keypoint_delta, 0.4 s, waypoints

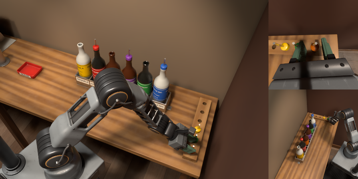R 253 945 505, 79 58 -20, -24 0 -97, 45. Camera 1844, 0 76 66, 100 -1 0

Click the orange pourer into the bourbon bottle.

R514524496493499475506500528
